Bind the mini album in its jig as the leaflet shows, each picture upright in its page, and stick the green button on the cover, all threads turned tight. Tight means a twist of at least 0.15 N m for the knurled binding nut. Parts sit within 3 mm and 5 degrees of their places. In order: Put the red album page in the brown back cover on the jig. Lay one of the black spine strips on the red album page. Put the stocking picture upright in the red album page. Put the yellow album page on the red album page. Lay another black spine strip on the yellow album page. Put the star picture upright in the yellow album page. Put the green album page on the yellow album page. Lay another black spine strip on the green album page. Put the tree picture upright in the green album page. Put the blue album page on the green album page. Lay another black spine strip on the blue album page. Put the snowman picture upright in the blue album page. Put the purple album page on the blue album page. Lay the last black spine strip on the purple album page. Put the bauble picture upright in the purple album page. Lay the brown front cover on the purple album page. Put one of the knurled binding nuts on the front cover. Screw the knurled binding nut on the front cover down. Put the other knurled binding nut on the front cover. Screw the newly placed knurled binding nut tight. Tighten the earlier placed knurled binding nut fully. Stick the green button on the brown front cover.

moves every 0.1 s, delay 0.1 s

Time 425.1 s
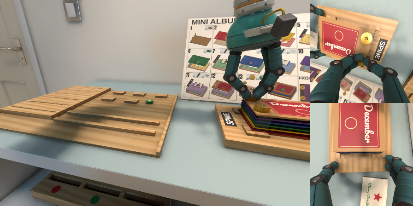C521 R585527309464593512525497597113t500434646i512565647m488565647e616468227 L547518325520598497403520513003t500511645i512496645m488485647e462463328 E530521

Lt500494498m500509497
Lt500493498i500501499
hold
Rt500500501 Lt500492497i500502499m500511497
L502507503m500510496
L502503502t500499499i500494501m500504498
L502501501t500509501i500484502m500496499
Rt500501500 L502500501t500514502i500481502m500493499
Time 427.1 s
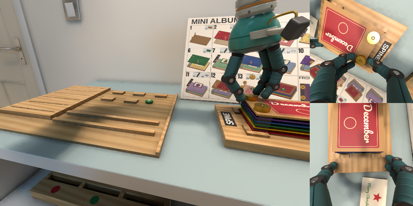C522 R589532307464593512526497597114t500433645i512565647m488565647e620473225 L552524324520598502403520490029t500524645i512478647m488477647e466467326 E530521

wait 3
Rt500504501
Rt500504502
L501501500
hold
Rt500504501
hold
L500497501
L500493500
L500489500499500504500
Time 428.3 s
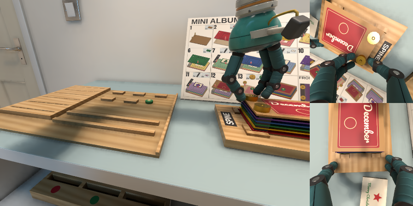C522 R589532307464593512526497597114t500433646i512565647m488565647e620473225 L552522324520598502403520490029t500524645i512478647m488477647e466466326 E530521

Rt500504501 L501489500499500509500
L502490500499500511500
L501492500499500511500
L501494500499500509500
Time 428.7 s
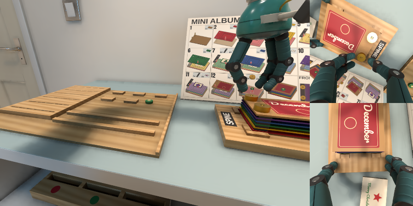C522 R589532307464593512526497597114t500434646i512565647m488565647e620473225 L552518324506600501401506490029t500524645i512478647m488477647e474462323 E530521

L501496500499500506500
hold
hold
hold
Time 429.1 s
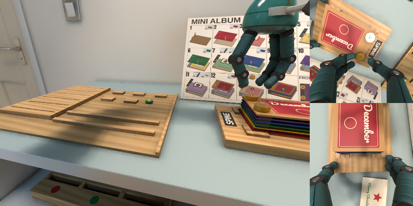C522 R589532307464593512526497597114t500434646i512565647m488565646e620473225 L552517324500600500400500490029t500524645i512478647m488477647e478461322 E530521

Lt500501500i500498500m500499500
Lt500512504i500488503m500489503
Rm500499501 Lt500528505i500470504m500471504
Lt500542501i500462501m500462501
Lt500538497i500465498m500464498
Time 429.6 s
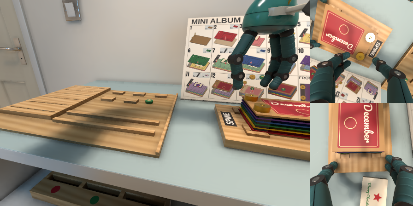C522 R589532307464593512526497597114t500434646i512565647m488565647e620473225 L552517324500600500400500490067t500543650i512458651m488459651e477461322 E530521

Rt500504500m500499500 Lt500523496i500474496m500474496
Lt500512497
Lt500505498i500494498
hold
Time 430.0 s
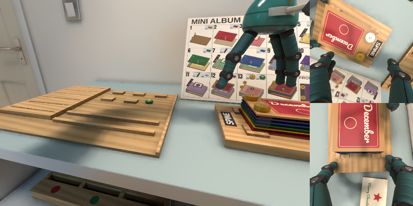C522 R589532307464593513526497597114t500433645i512565647m488565647e620473225 L552517324500600500400500490126t500575646i512427647m488427647e477461322 E530521

Rm500498500 L499500501500499500500t500494499i500506499m500506499
Rt500505502 L497500503500497500500t500488500i500511500m500511500
R501503500 L492501505500495500500t500488500i500511500m500511500
R500499500 L485502507500493500500t500491500i500511500m500511500
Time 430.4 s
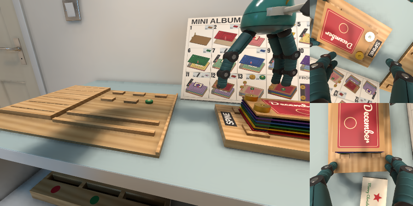C522 R589532306464593512526497597114t500433645i512565647m488565646e620473225 L550517325500600500401500486110t500564646i512437647m488437647e476461323 E530521

R500492499 L479502511500492500500t500493499i500510499m500510499
R500481498501499499500m500501500 L472502514500492500500t500495499i500510499m500510499
R499472494500497497500t500498500m500501500 L466502516500491500500t500494500i500511500m500511500e467497509
R496468485500494495500t500496499 L463502518500491500500t500493500i500512496m500512496
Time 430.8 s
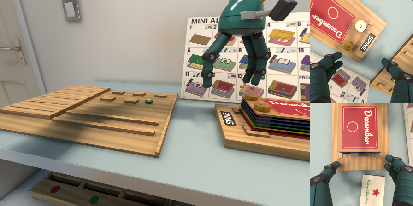C522 R589524305466593512524496597110t500437647i512565647m488565647e620469224 L538517331501600501404501473090t500556645i512449646m488449646e463461327 E530521

R494469476499491492500e505475487 L461503518499492501500t500492500i500513492m500513492
R493474470498489490500 L461504518499492501500t500492500i500513486m500513486
R493477468498488489500 L461503519500491500500t500492497i500512488m500512488
R493478467498487489500 L461503519500491500500t500491494i500511492m500511492
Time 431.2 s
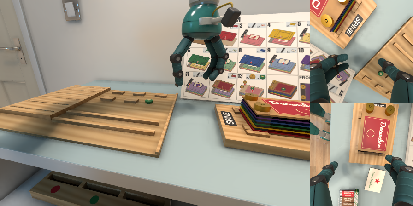C522 R586512293478597507508495600113t500434646i512565647m488565647e622459217 L521519339500600500408500461062t500546645i512467634m488467634e447461329 E530521

R492477467498487490500 L461503518500491500500t500491491i500510497m500510497e465497499
R493478468498488490500 L462505518500492500500t500488487i500504499m500506499e467496497
R494480471498489490500 L463507518500492501500t500489490i500504500m500504500
R494483475498490492500 L465510517500491501500t500491494
